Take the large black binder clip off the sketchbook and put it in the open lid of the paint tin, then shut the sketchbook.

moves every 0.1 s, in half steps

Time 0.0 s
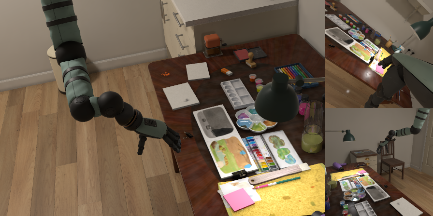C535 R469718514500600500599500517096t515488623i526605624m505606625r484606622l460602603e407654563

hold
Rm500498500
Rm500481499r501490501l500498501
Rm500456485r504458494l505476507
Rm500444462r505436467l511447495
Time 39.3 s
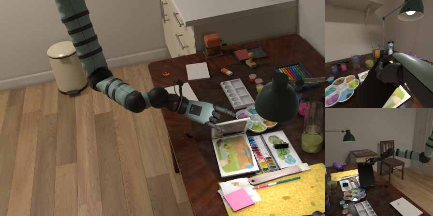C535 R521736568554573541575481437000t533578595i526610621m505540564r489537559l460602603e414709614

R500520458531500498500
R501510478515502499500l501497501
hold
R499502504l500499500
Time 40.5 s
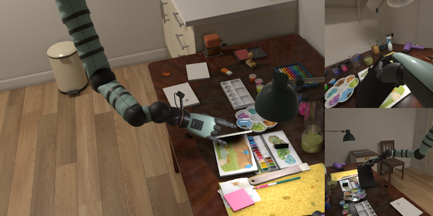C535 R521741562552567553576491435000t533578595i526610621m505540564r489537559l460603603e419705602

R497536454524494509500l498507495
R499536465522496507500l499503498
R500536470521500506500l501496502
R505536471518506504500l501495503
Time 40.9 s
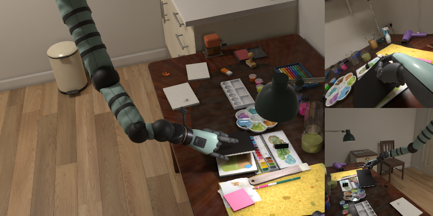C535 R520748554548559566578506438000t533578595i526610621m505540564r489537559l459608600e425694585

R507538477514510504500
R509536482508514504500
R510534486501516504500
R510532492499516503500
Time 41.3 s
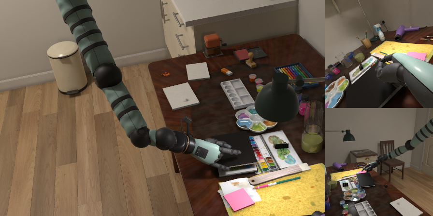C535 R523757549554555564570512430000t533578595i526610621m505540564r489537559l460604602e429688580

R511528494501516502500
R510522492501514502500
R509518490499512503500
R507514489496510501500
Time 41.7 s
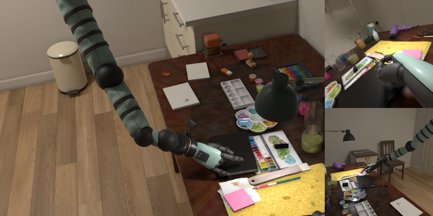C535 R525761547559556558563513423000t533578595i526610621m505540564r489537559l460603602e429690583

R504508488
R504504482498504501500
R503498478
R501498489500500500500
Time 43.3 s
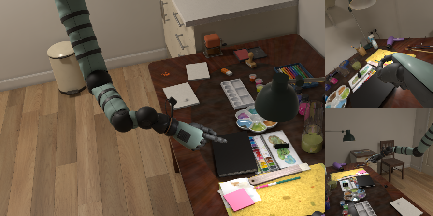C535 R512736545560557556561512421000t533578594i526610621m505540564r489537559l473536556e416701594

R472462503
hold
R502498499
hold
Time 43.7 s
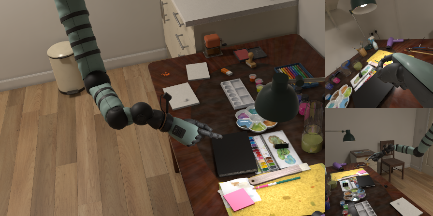C535 R508731545560557556561512422000t533578594i526610621m505540564r489537559l473537555e414702594

hold
hold
Rt500497504m500500501
Rt498480519i500499501m500497514r500498508l500498502
Rt492446532i500497502m500516546r501502535l502494517
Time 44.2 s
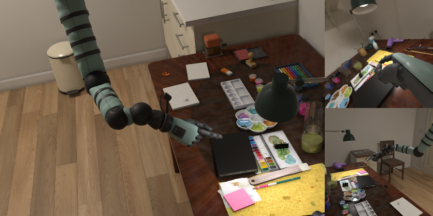C535 R508731545560557556561512422000t533574600i526610622m505539567r489537560l473536555e414702594

Rt488421525i499495503m500544558r499530558l498512545
Rt485434512m500565544r495567553l491549551
Rt488456498i500498501m500553518r495566529l486570530
Rt493480496m500528502l489552506
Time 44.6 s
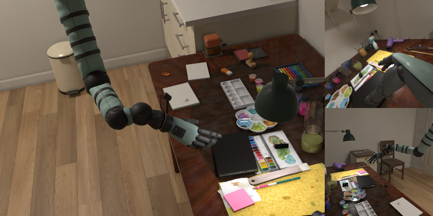C535 R508731545560557556561512422094t517494625i526606624m505599626r485597623l463587609e414702594

Rm500511499r499516498
Rl498508496
Rl499504498
hold
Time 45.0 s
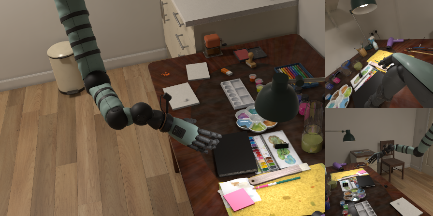C535 R508731545560557556561512422096t515488623i526606624m505606625r484606622l461601604e414702594

Rl500501500
hold
Rl500501500
hold
hold
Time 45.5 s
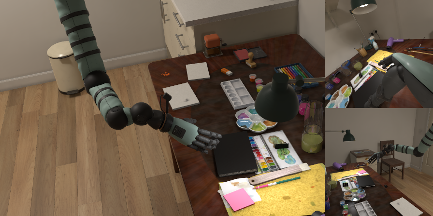C535 R508731545560557556561512422096t515488623i526606624m505606625r484606622l460601604e414702594

hold
hold
hold
hold
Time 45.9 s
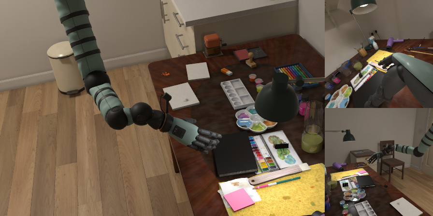C535 R508731545560557556561512422096t515488623i526606624m505606625r484606622l461601604e414702594

done
